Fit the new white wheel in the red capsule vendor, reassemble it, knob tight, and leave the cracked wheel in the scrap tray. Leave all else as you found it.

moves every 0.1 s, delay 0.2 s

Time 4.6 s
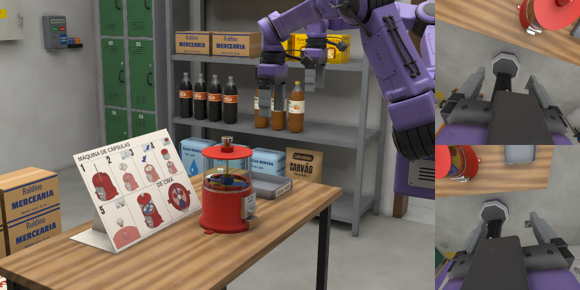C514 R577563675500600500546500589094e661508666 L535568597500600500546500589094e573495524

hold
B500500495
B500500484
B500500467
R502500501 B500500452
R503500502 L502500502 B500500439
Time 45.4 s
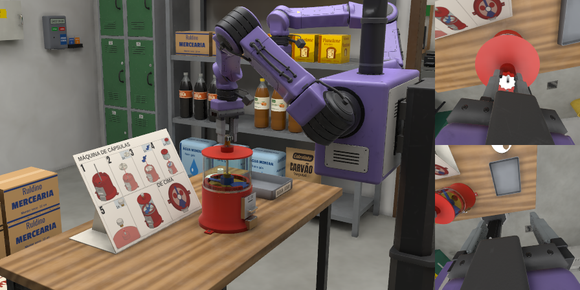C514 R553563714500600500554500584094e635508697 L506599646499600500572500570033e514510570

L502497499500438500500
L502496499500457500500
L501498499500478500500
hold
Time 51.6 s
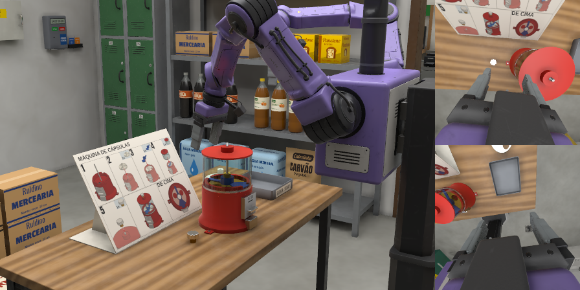C514 R553563713500600500554500584094e635508697 L490596626480596517566501575070e517502544

L531500544505515503500e503502526
L525510535505515503500e499505523
L517519525506515503500
L509523515505512502500
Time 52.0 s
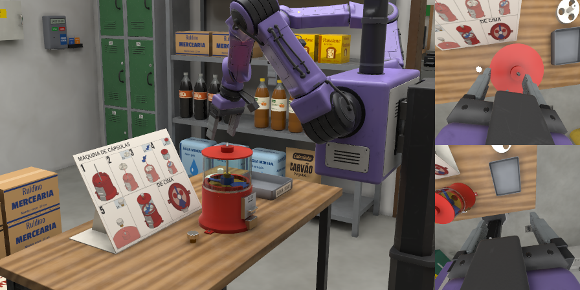C514 R553563713500600500554500584094e635508697 L502594642479594526579501561070e519501554

L504523506503508501500
L501519501
L501516499
L500511500
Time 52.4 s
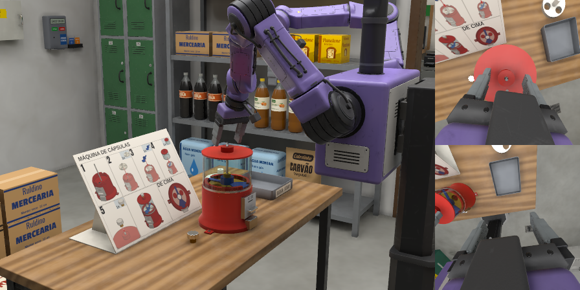C514 R553563713500600500554500584094e635508697 L505601648481592533587500550070e518503559

L500506500
hold
hold
L500500499500500500460
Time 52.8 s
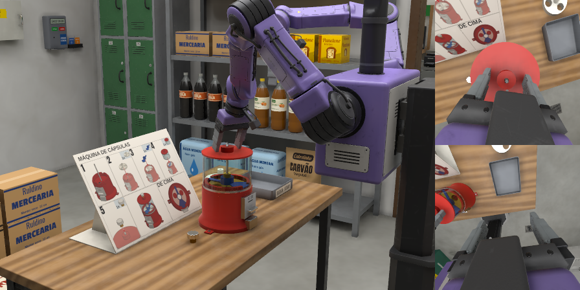C514 R553563713500600500554500584094e635508697 L506605648481592534587500549070e518504562

L500500500500500500460
L500500500500500500460
L500500500500500500461
L500500500
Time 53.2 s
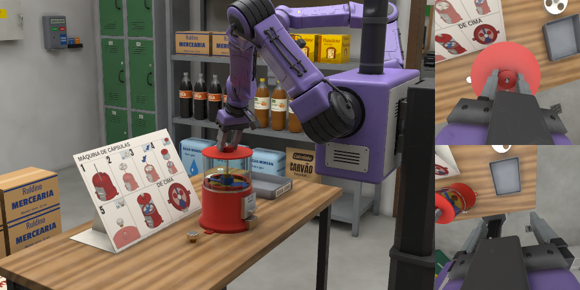C514 R553563713500600500554500584094e635508697 L505605648481592534587500549039e518504562

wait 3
L500493500
L500485500
L500472500e500496485
L500462500e500495480
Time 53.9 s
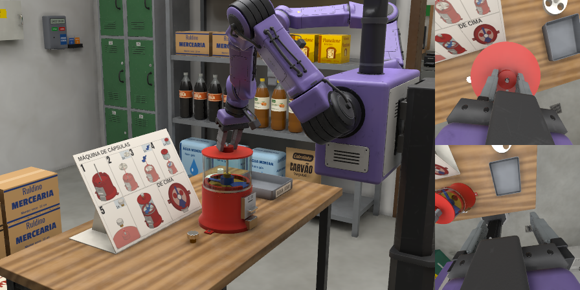C514 R553563713500600500554500584094e635508697 L505604648481592534587500549039e518504562

L500454500e501494477
L500449500e503493478
L500447500e505493479
L500446500e506493482
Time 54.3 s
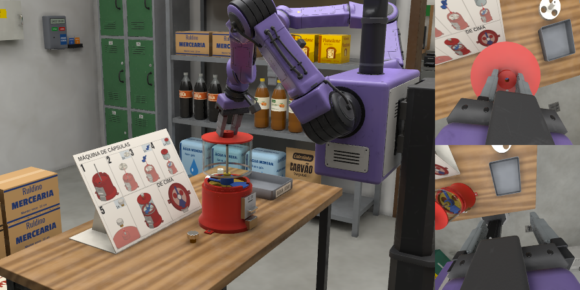C514 R553563713500600500554500584094e635508697 L505591648481592533587500549039e518502556

L500446500e507494484
L500446500e507494487
L498447497e506495487
L493450492e505496485
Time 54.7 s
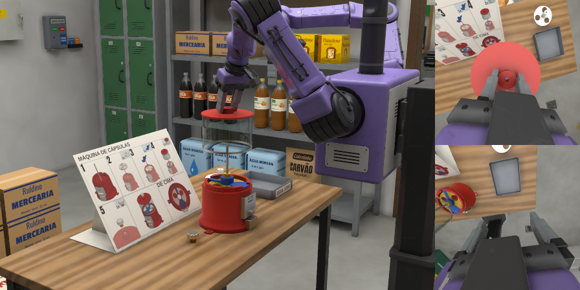C514 R553563713500600500554500584094e635508697 L505572648481592533587500549039e520500549

L485465482e500500478
L477484473e494505473
L471507465e488510468
L467523461500499500500e485515466
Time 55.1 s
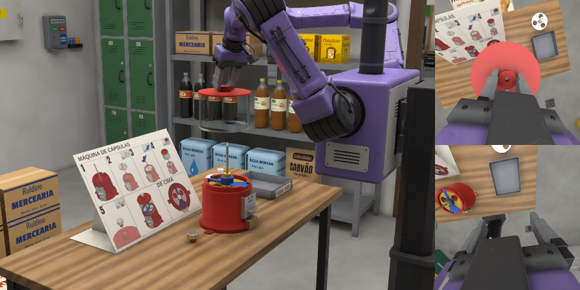C514 R553563714500600500554500584094e635508697 L502557644481592534587500549039e522498543

L467532460
L468536461
L469537461
L468537461e486524468
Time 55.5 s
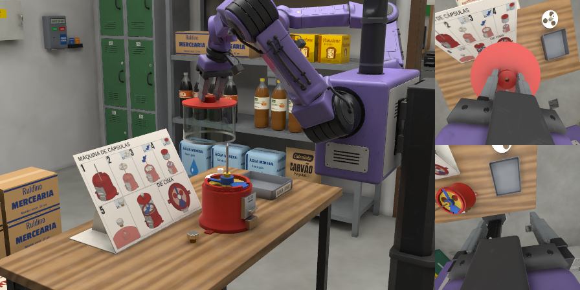C514 R552563713500600500554500584094e635508697 L489567629481592534587500550039e515505528

L468536460e486527468
L468537460
L468537461
L468537461
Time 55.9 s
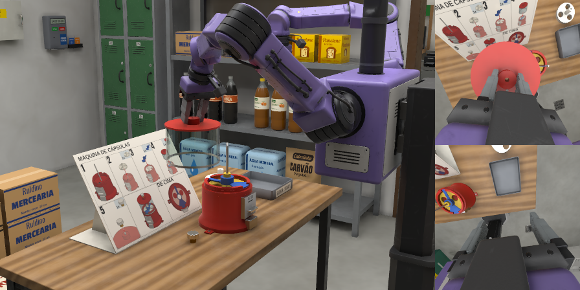C514 R553563713500600500554500584094e635508697 L479578617481592534587500550039e511511520

L468536461e494532472
L469536461
L468536461
L468537461
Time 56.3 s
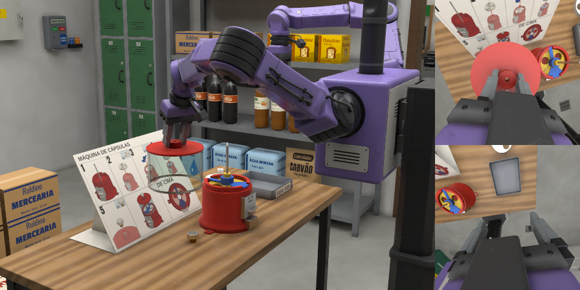C514 R553563713500600500554500584094e635508697 L467592603481592534587500550039e508522509

L469539463
L473543466e497530485
L477547471
L481550477
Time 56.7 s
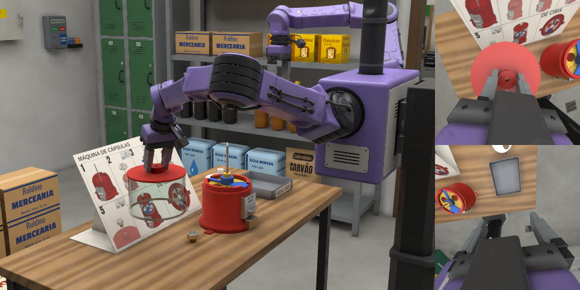C514 R553563713500600500554500584094e635508697 L456606590481592534587500550039e507533502

L487552484
L492550490
L497541495
L499529499e493506507
